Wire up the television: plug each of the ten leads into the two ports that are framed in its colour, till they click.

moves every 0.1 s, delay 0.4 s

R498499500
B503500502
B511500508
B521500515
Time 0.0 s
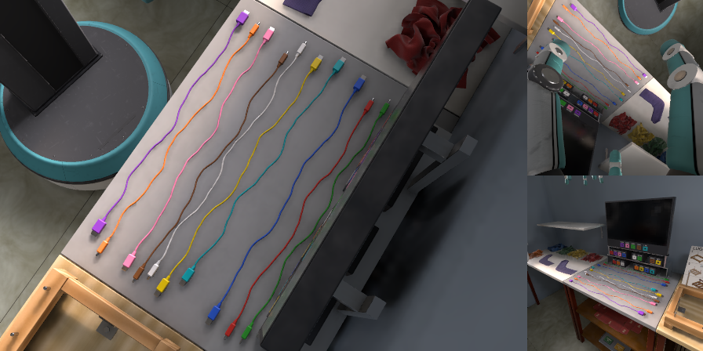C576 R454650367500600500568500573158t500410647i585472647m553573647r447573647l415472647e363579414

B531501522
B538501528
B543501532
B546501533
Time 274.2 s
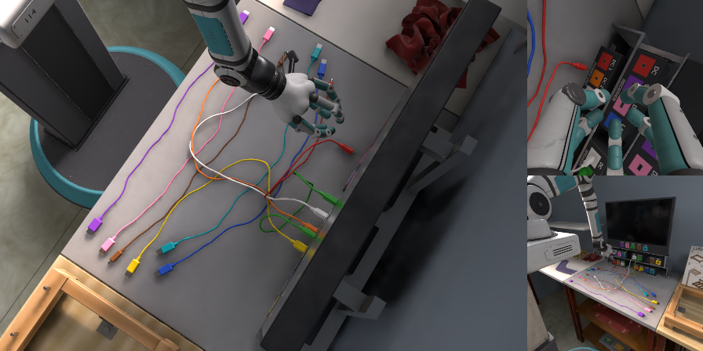C576 R533775351575563480535437430031t500476647i523492647m514519647r486519647l477493646e459635371

R477500500501493509500
R483495500501495506500
R490496500501498504500
R496498500500499501500
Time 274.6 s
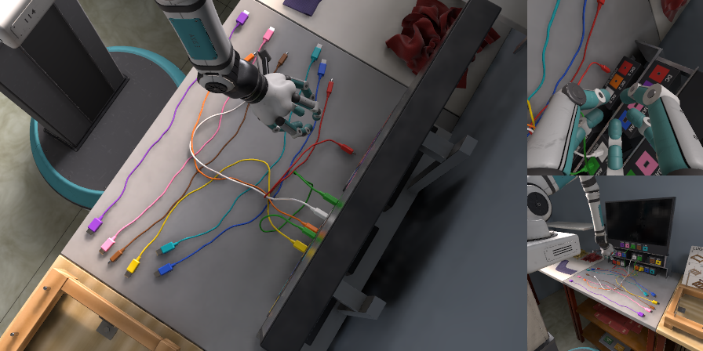C576 R520775351565576492554447435031t500476647i523492647m514519647r486519647l477493646e454629367

hold
R499499500500500500500
hold
hold
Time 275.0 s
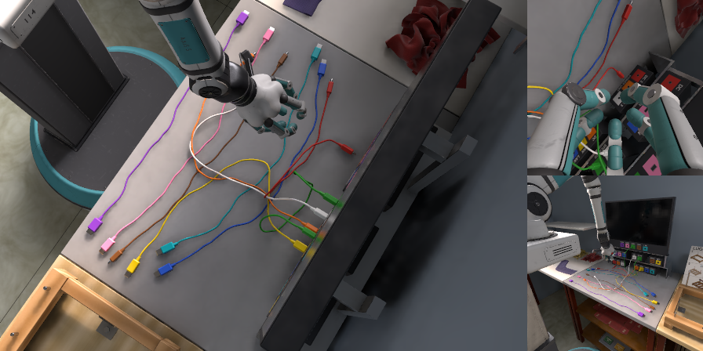C576 R514775351559581497562452438031t500476647i523492647m514519647r486519647l477493646e451626366

R506501499500504500500t500497500i502499500m502503500r498503500l498499500
R514500499500509499500
R519491499500512499500
R523483498500513499500l499500500
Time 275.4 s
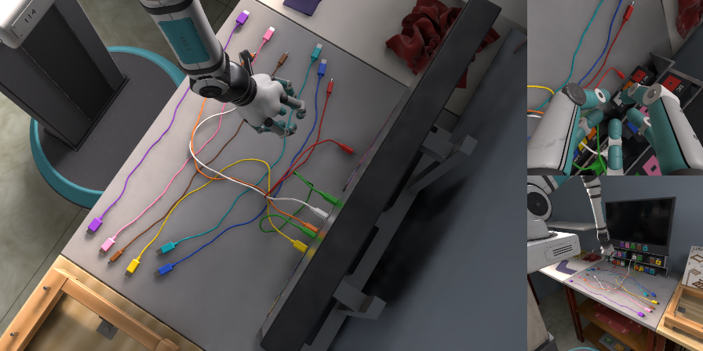C576 R514775351559581497562452438031t500476647i523492647m514519647r486519647l477493646e451626366

R526491497499515499500
R528505497499517499500
R528513497500517499500
R527515497500516499500
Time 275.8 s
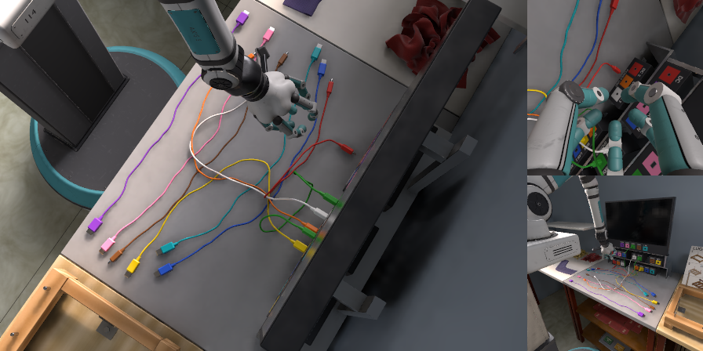C576 R523772351558580487551452429038t500473647i525492647m516522647r484522647l475492646e453626371

R521520498499514499500
R516527499499512499500
R509533499500507499500
R503536499500503499500
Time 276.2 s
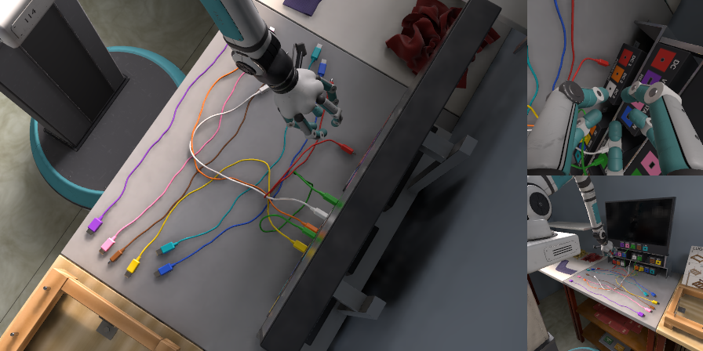C576 R535776349554580473532451419038t500473647i525492647m516522647r484522647l475492646e460633377

R499532499
R499524500
R499513500
hold
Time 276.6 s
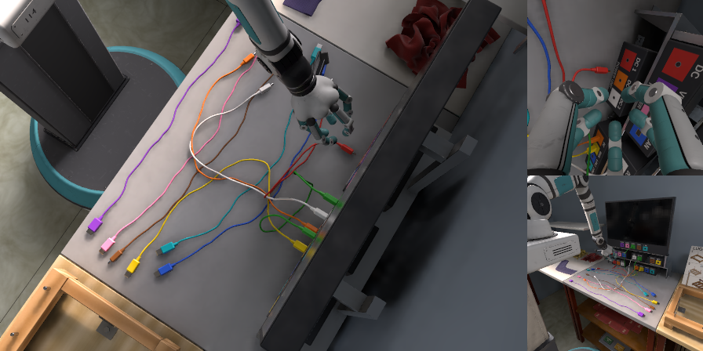C576 R540790349551579466522450416038t500473647i525492647m516522647r484522647l475492646e467648379

R498500499
hold
R499499500
hold
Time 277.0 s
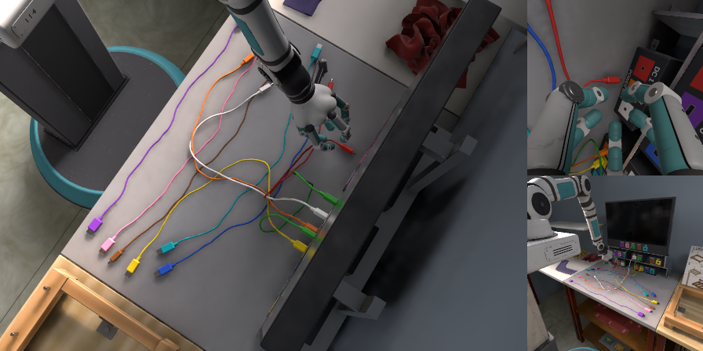C576 R541798349552579466521450416038t500473647i525492647m516522647r484522647l475492646e469654379

R501502499500499500500
R507510497500496500500
R512516495500493500500
R513517495500493500500
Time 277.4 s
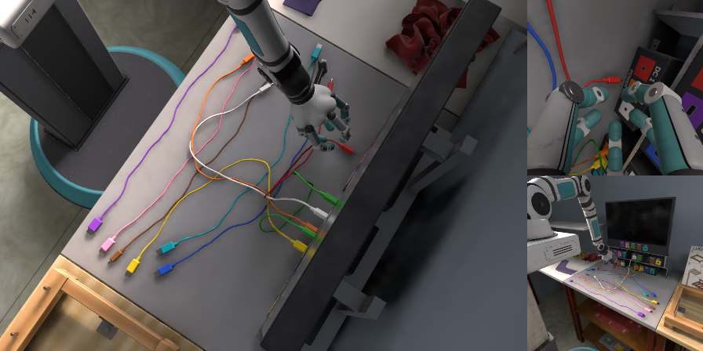C576 R540798349552579466521450416038t500473647i525492647m516522647r484522647l475492646e469654379

R512515495500494500500
R511512495501495500500
R510509495501496499500
R508507495500497499500
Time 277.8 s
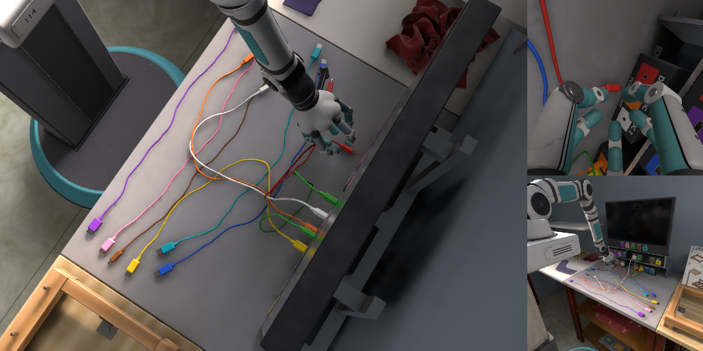C576 R545804347554579470528450418038t500473647i525492647m516522647r484522647l475492646e470662376

R506504496t500503500i497501500m498497500r502498500l502501500
R503503497t500505500i495502500m496495500r503496500l504501500
R500503499t500505500r503496500l504501500
R499502500t500505500i495502500m496495499r503496500l505501500
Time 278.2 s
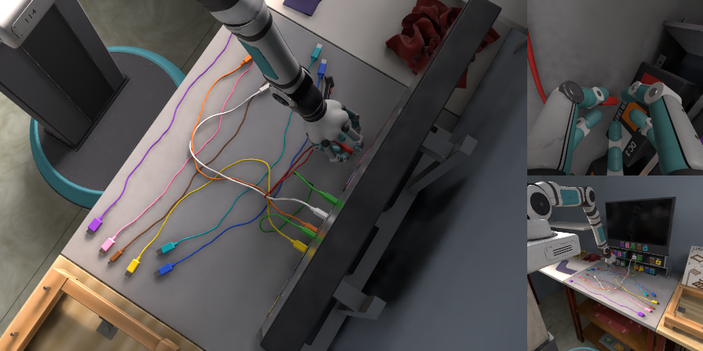C576 R550809345556579474533450420038t500473647i525492647m516522647r484522647l475492646e470668374

R498502500t500506500i495502500m496495499r503496500l499499500
Rt500506500i495502500m497495500r503495500
Rt500506499i495502500m497496500r503495500
Rt500507499i494502500m497496500r503495500
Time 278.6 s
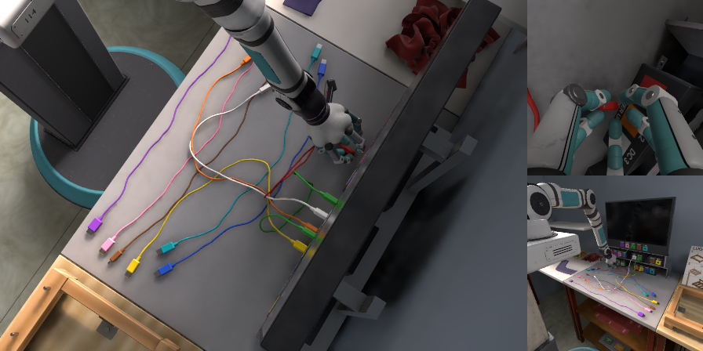C576 R551810345556579474533450420027t500478647i520493647m512517647r487518647l478495646e470670374

Rt500507499i494502499m497495499r504495499
Rt500501499i498500499m499499499r502498499l502497500
Rt500506497i492502496m495494496r506492495l509500497
Rt500506497i492503496m495493496r506492495l511501497
